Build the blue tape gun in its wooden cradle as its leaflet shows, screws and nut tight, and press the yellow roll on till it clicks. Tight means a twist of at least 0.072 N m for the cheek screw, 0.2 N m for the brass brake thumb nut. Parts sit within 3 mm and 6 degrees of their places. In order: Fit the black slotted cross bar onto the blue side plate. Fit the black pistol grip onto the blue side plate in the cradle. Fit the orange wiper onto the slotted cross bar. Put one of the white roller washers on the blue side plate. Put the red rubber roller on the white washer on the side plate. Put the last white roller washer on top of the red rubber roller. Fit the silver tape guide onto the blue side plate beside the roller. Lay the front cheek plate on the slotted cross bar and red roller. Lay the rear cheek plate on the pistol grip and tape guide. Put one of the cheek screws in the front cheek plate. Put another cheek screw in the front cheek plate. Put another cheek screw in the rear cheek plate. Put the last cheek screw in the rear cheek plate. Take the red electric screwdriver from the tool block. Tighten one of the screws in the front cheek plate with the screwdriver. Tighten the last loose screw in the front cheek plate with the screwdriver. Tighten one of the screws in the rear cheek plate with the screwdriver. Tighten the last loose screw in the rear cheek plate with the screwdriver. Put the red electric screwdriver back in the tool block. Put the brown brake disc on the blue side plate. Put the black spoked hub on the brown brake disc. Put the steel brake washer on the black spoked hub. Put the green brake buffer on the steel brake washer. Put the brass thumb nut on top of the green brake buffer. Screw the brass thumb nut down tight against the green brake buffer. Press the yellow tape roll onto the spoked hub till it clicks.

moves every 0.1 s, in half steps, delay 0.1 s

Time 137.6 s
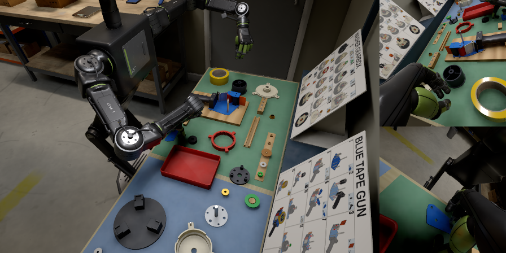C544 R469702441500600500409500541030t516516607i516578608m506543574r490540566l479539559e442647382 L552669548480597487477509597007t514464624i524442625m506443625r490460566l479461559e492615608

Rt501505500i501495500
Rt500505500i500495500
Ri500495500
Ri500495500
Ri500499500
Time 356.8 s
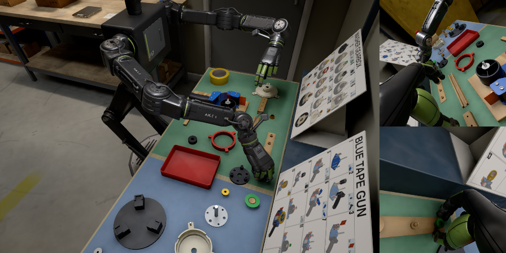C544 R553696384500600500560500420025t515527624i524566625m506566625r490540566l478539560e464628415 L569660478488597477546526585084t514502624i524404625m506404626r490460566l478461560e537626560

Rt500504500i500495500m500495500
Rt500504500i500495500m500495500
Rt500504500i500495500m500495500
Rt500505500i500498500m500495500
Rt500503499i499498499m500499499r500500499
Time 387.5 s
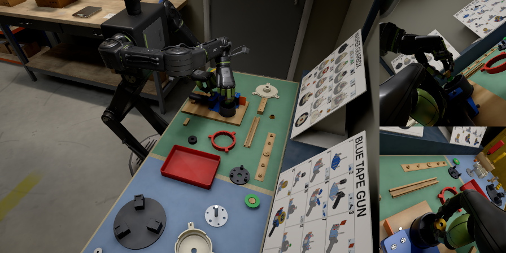C544 R532675470500600500512500401018t515529624i524560626m506563626r490543556l478542551e484609437 L517683486551575459441566547000t521456580i517453624m506456574r490460566l478462560e505684586

Rt500504499i500498499m500498499
Rt500499500i500501500m500501500 Li500504498
Rt500497500i500503500m500503500
Rt500495500i500505500m500505500
Rt500493500i500510500m500507500r500500503l500500502
Rt500497500i499508500m500504500r500499504l500499504
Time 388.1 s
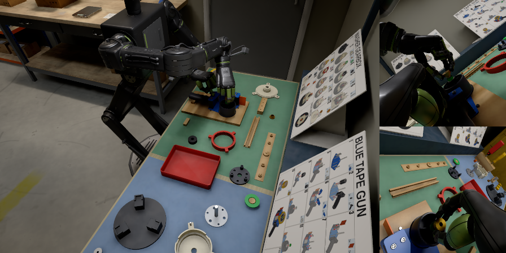C544 R532675470500600500512500401025t514526624i524564625m507567626r490543556l478542551e484609437 L517683486551575459441566547000t521456580i517453624m506456574r490460566l478462560e505684586

Ri499504500r500498507l501497504 Li500504499
R500498500500496500500r500499504l501498505
R500498500500472500500i500499500r500501503l500500503e489480488 Li500503498
R500498500500444500500r500500502l500500503 Li500505498
R499498499500418500500e462474454 Li501506497
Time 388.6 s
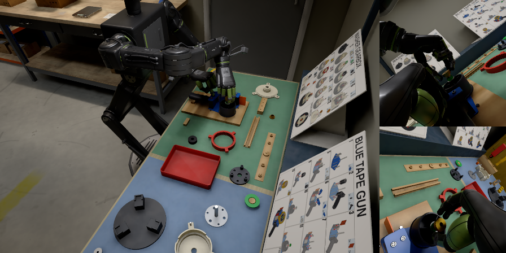C544 R532675471500600500520500402034t515523624i523571625m507571626r490541563l478539557e483608436 L517683486551575459441566547000t521456580i517452625m506456574r490460566l478462560e504684586

R497500500501400501500 Li501507497
R497500500501392501500r500499501l501500501e435486430 Li501508497
R499498499500390500500 Li501507497
R497498500500392500500r500499501
R499500501501394501500r500500501e432500448 Li501508497
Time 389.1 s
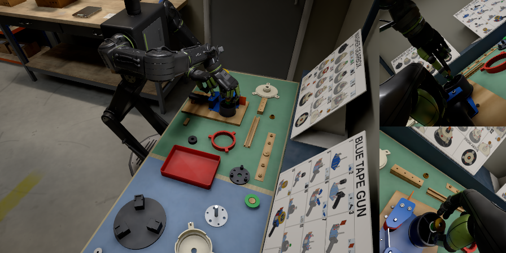C544 R532675470499600500590500456033t515523624i523570625m507571626r490540565l479539559e469603420 L517683486551575459441566547000t521456580i517451624m506456574r490460566l478462560e505684586

R499500501501408501500 Li501507498
R500498500503426500500 Li501508497
R500498500503434500500
R500498500501436499500
R500498500500438500500 Li501506498
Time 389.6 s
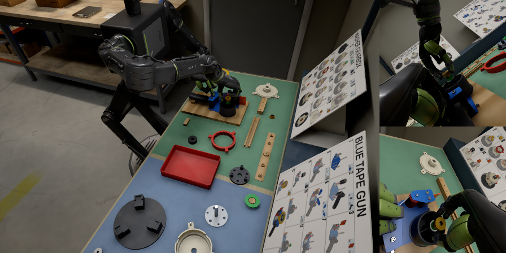C544 R532675470499600500594501535033t515523624i523570625m507571626r490540566l479539560e457603412 L517683486551575459441566547000t521456580i517452625m506456574r490460566l478462560e505685586

R500498500500438500500e500544492 Li500505498
R501500501500438500500e502570490 Li501507498
R499502501501428501500e514592498 Li501508497
R499500501501418501500e526592514 Li501509497
R499498501500408500500
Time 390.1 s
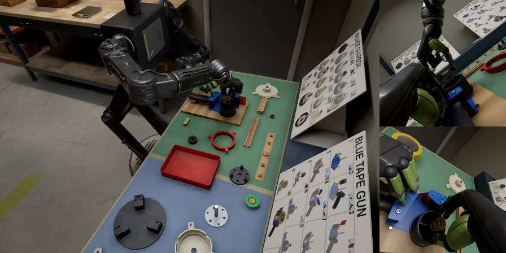C544 R532675470499600500550500586033t515523624i523570625m507571626r490540566l479539560e459622411 L517683486551575459441566547000t521456580i517451625m506456574r490460566l478462560e504684586

R499500501500398500500
R500498503500400500500
R500496503500418500500 Li501506498
R500496503499442501500t500505500i500495500m500494499
R499498501499470501500
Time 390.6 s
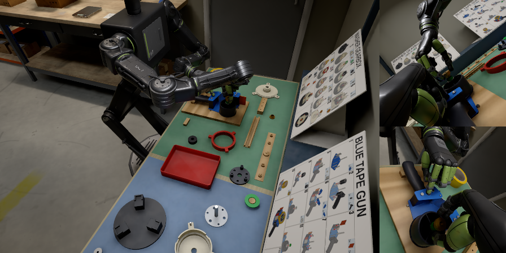C544 R532675470500600501475499597033t515523624i523570625m507571626r490540566l479539560e472627422 L517683486551575459441566547000t521456580i517453624m506456574r490460566l478462560e504684586

Rt500505500i500495500m500494500
Rt500504500i500495500m500495500
Rt500499500i500495500m500495500
Ri500495500m499500500
hold
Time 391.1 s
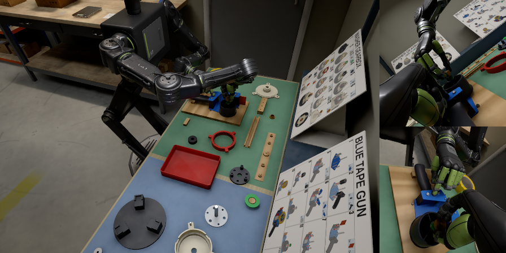C544 R532675471500600500463499593021t514527625i524562626m507563626r490540566l479539560e475627425 L517683486551575459441566547000t521456580i517452625m506456574r490460566l478462560e504684586

Rt501507499i500498499m500496499r500500499l500500499
Rt501512498i499496498m500494498r500500497l500500497
Rt501510498
R500498500499512499500t501510497i499495498m500494497r500500497l501500497
R500500500499538499500r500500497
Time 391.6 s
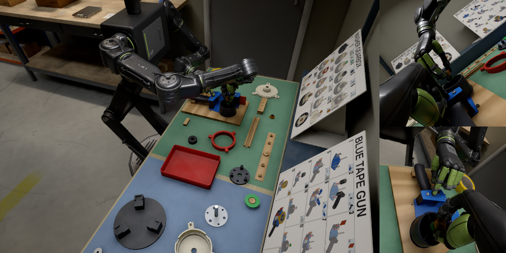C544 R532675470500600500463500593019t515529624i524561625m506563626r490540564l479539557e475627425 L517683486551575459441566547000t521456580i517452625m506456574r490460566l478462560e504684586

R500500500499568499500l501501498e449496452
R499500499499592499500t501511497i499494498m499493497r500500497l500500498 Li501507497
R499500499501600499500t501512497i499493498l500500498
R500498500501594499500t502513497m499492497r500501497l500500498e439470455
R500498500500588497500m500492497l500501498 Li501509497
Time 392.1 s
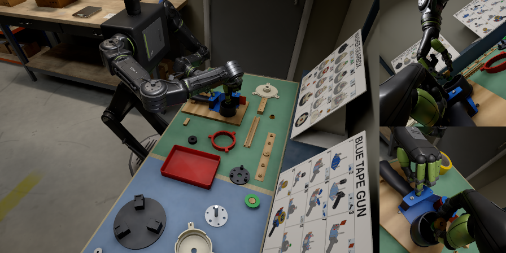C544 R532675471500600499527501596018t514529624i524561625m506563625r490540560l479540554e462626413 L517683486551575459441566547000t521456580i517451625m506456574r490460566l478462560e504685586

R499498499499580499500r500501498
R499498499501574499500t501512497r500501498l500501499
R499500499500572500500e492462497
R499498499499572499500
R500498500499574499500i498492498r499502499l500501499
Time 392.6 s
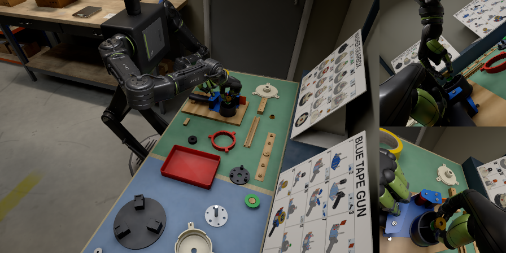C544 R532675471499600500585500553018t515530624i524561625m506563625r490542556l478541552e455616409 L517683486551575459441566547000t521456580i517452625m506456574r490460566l478462560e505685586

R500498500499576499500
R500498500499584499500e537494523
R500498500499598499500 Le497500503
R500498500499608499500
R500498500499610499500
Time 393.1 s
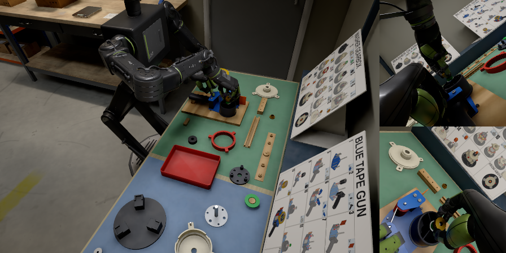C544 R532675471500600500598500479018t515529624i524561626m506562625r490543556l478542551e463613414 L516683486551575459441566547000t521456580i517452625m506456574r490460566l478462560e505685586

R500498500500610500500t500514496
R499498501500610500500e570492579
R499498501499600501500e559460579
R499496501499580501500e542454565
R497496500500552500500t502512497i499495498m500494498
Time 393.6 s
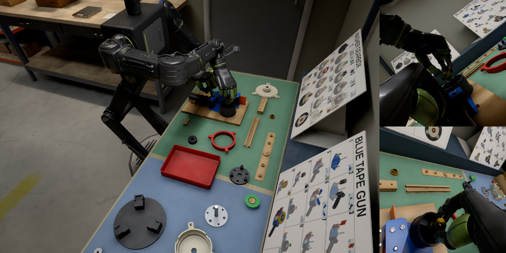C544 R532675470500600500535500406018t514529624i524560625m506562625r490543556l478542551e481612432 L517683486551575459441566547000t521456580i517452625m506456574r490460566l478462560e504685586

R497496500500524500500t503510497i499496498m500494498
Rm500495498
hold
Ri499495499
hold
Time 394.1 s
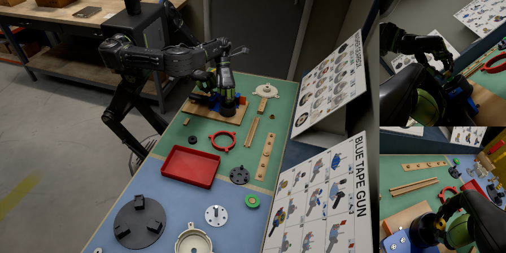C544 R532675470500600500512500401018t515529624i524561625m506563625r490543556l478542551e484609437 L517683486551575459441566547000t521456580i517452625m506456574r490460566l478462560e504684586

hold
R499496499
hold
hold
hold
hold
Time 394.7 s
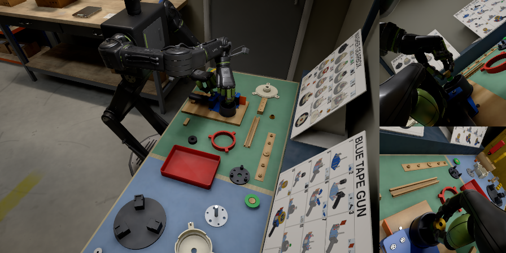C544 R532675470500600500512500401018t515529624i524561625m506562625r490543556l478542551e484609437 L517683486551575459441566547000t521456580i517452625m506456574r490460566l478462560e504684586

hold
hold
hold
hold
hold
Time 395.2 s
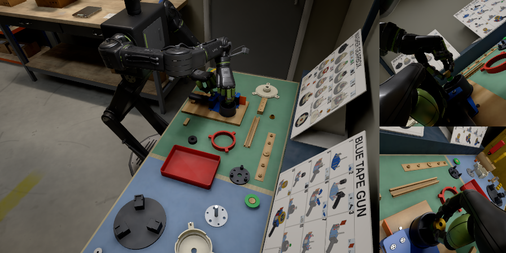C544 R532675470500600500512500401018t515529624i524561625m506562625r490543556l478542551e484609437 L517683486551575459441566547000t521456580i517452625m506456574r490460566l478462560e504684586

hold
hold
hold
hold
hold
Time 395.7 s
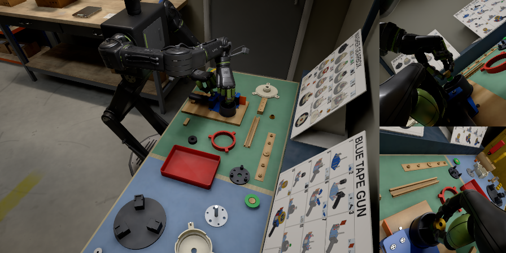C544 R532675470500600500512500401018t515529624i524561625m506562625r490543556l478542551e484609437 L517683486551575459441566547000t521456580i517452625m506456574r490460566l478462560e504684586

hold
hold
hold
hold
hold
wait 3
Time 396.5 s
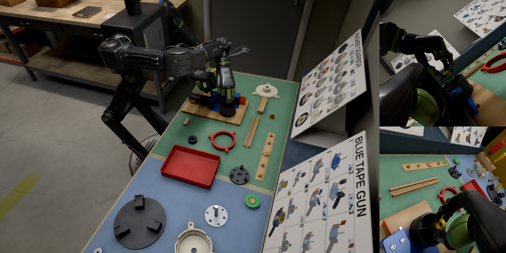C544 R532675470500600500512500401018t515528624i524561625m506562625r490543556l478542551e484609437 L517683486551575459441566547000t521456580i517452625m506456574r490460566l478462560e504684586

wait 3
Rt500507499i499497499m500496499
Rt500502500i500499500m500499500
Rt500499500i500502500m500502500
Rt500497500i500504500m500504500
Rt500494500i500509500m500508500r500499501l500500501
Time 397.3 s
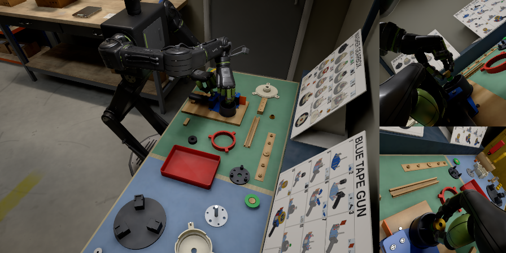C544 R532675470500600500512500401021t514527625i524562626m506563626r490543556l478542551e484609437 L517683486551575459441566547000t521456580i517452625m506456574r490460566l478462560e504684586

Rm500506500r500498504l501498504
Rt501498500l500499503
Rt501501500r500499506l501498505
R499498501500492500500l500500503
R499498501500464500500t500501500r500500504l500500503e487486482
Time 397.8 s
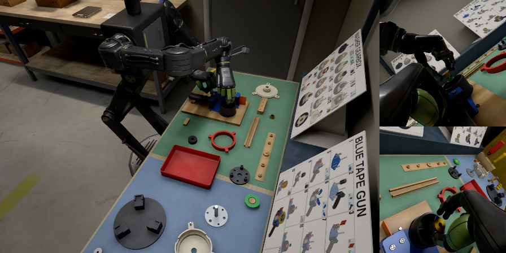C544 R532675470500600500512500401033t515522625i524570626m507570626r490541560l478540555e484609437 L517683486551575459441566547000t521456580i517452625m506456574r490460566l478462560e504684586

R499498499500434500500l500500502
R499498499500410500500r500500502
R497500500500398500500e443482436
R499498501500392500500l501500501
R499498501501390501500r500499501e426496432
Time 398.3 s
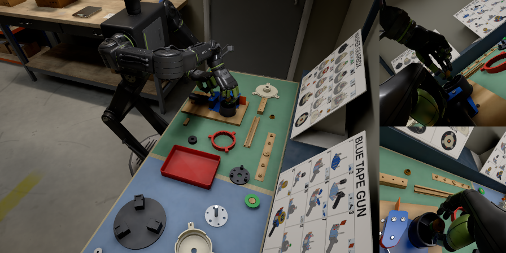C544 R532675470500600500569500428033t515523625i524571626m506570626r490541565l478540558e475605426 L517683486551575459441566547000t521456580i517452625m506456574r490460566l478462560e504684586

R499500499501392501500
R499500499500398500500l500499501e436498452
R499498501500414500500e453482472
R499496501503428500500
R499498501503434500500
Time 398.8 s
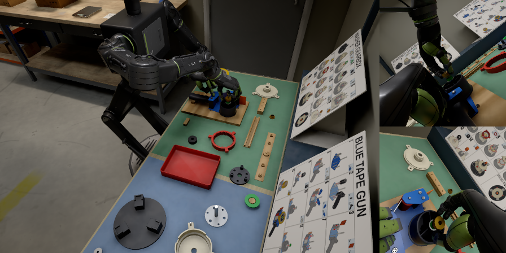C544 R532675470500600499598501521033t515523625i524571626m506570626r490540566l478539560e457602412 L517683486551575459441566547000t521456580i517452625m506456574r490460566l478462560e505685586

R501498499501438501500
R503498500500440500500
R501498501500440500500e502556490
R499500501500438500500e505582490
R497500500501428501500e516590500
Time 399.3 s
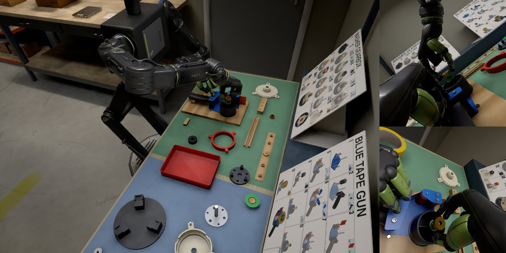C544 R532675470500600499574501567033t515523625i524571626m506570626r490540566l478539560e456608410 L517683486551575459441566547000t521456580i517452625m506456574r490460566l478462560e504684586

R499500501501416501500e529586517
R499500501500406500500
R499498501500398500500
R500498503500402500500 Li502508496
R500498503500420500500
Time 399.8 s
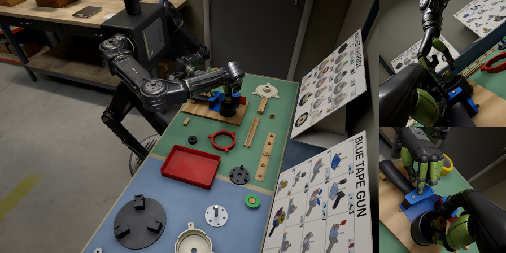C544 R532675470500600500504500600033t515523625i524571626m506570626r490540566l478539560e466626417 L517683486551575459441566547000t521456580i517452625m506456574r490460566l478462560e504684586

R500498503499448501500t500506500i500494500m500494500 Li502509496
R499498501499476501500
Rt500505500i500494500m500494500
Rt500500499i500494500m500494500
Ri500494500m500499500 Li501511496
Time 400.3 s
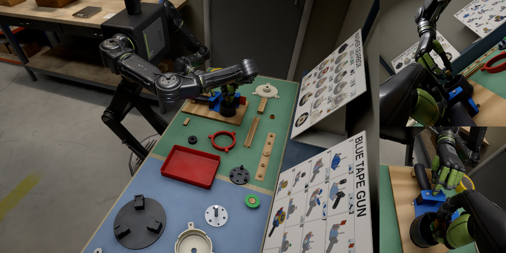C544 R532675470500600501463499593022t515528625i524565626m506565626r490540566l478539560e475627425 L517683486551575459441566547000t521456580i518451625m506456574r490460566l478462560e504684586

hold
Rt500507499i499498499m500496498l501500499
Rt501511498i498496498m500493497r500500497l501500497
R499498499499516499500i498495497
R500498500499544499500i499494498r500500497l501500497e469498468 Li501509496
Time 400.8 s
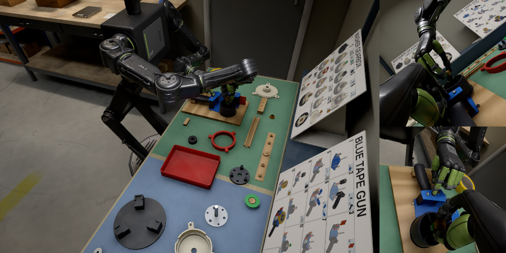C544 R532675470500600500463500593019t515529624i524562626m507564626r490540565l479539559e475627425 L517683486551575459441566547000t521456580i518453624m506456574r490460566l478462560e504684586

R500500500499574499500t501509498m499493497r500500497l501501497
R499500499499596499500t501511497i499493498m499492497e433492442
R499500499500602497500t501512497r500500497l500500498 Li501510496
R500498497501594499500t501513497i498492498m500491497r500501497l500500498e440468457 Li501511495
R500498497501586499500l500500498 Li501511496
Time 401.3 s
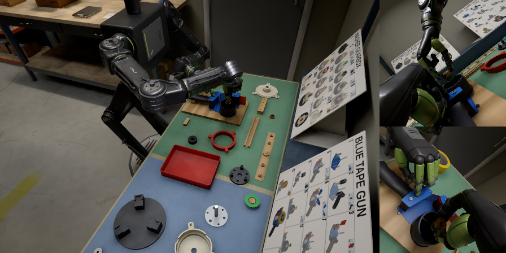C544 R532675470500600499530501595018t515530624i524561625m506563625r490540560l479540555e461625413 L517683486551575459441566547000t521456580i517452625m506456574r490460566l478462560e504684586

R500500497499580499500t501512497r500501498l500501498 Li501510496
R501500499499574499500i498491497r500501498e484464491 Li502510496
R500500497500570497500e493458498
R500500497500572497500
R499498499499574499500r500501499l500501499 Li501509496
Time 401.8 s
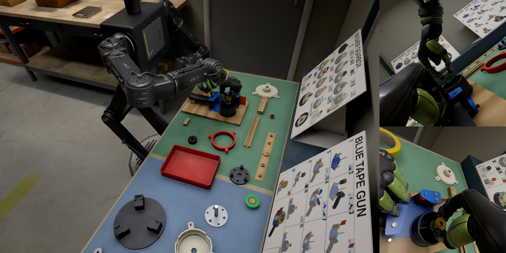C544 R532675471500600500586500552018t515530624i524562626m507563626r490541557l478540552e455615409 L517683486551575459441566547000t521456580i517453624m506456574r490460566l478462560e504684586

R500498497499578499500
R500498497499588499500e541498525
R500498497499600499500
R500498500499608499500e573500555
R500498500499612499500
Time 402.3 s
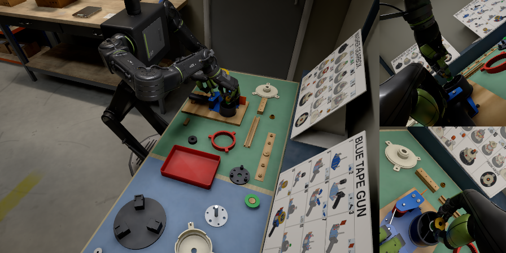C544 R532675470500600500597500476018t515529624i524561626m507562625r490542556l478541551e463614414 L517683486551575459441566547000t521456580i517452624m506456574r490460566l478462560e504684586

R499496499499612499500t501514496i499493498m499494498r499501499e574510571
R499498499500610500500e568482579
R497498500499596501500e555454577
R497496500497574500500e536458559
R499496499500546500500
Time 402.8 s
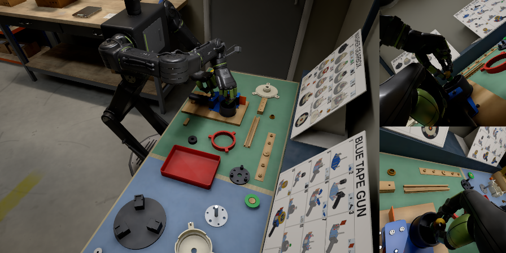C544 R532675470500600500532500405018t514529624i524561625m506562626r490543556l478542551e481610433 L517683486551575459441566547000t521456580i517452624m506456574r490460566l478462560e504685586

R499496499500518500500
hold
hold
hold
Rt501508498i499497499m500496498
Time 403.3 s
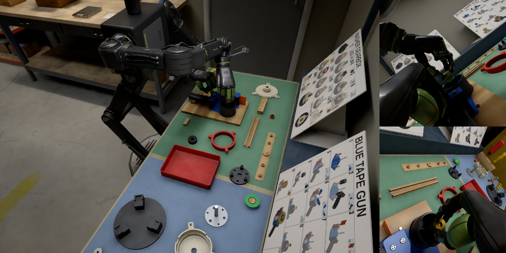C544 R532675470500600500512500401018t514529624i524561625m506562626r489543556l478542551e484609438 L517683486551575459441566547000t521456580i517452624m506456574r490460566l478462560e504684586

Rt500501500i500499500m500499500
Rt500498500i500502500m500502500
Rt500496500i500504500m500504500
Rt501494500i500510500m500509500r500499502l500499501 Li502510496
Ri500508500m500507500r500499504l500499504
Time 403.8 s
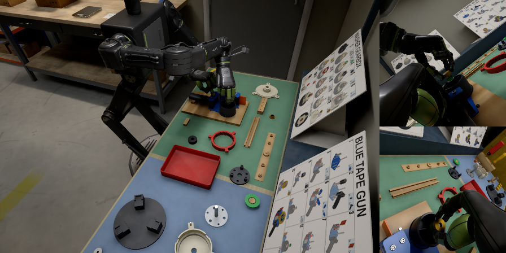C544 R532675470500600500512500401025t514525624i524564626m506565626r490543556l478541551e484608437 L517683486551575459441566547000t521456580i517452624m506456574r490460566l478462560e504684586

Rt501499500r500498507l500499503
Rm500500499l501499505 Li502512495
R499500501500486500500r500500502l501500503
R499500501500458500500r500500502l500501503e483484478 Li501511495
R499498499500430500500r500500502l500500502 Li500510495
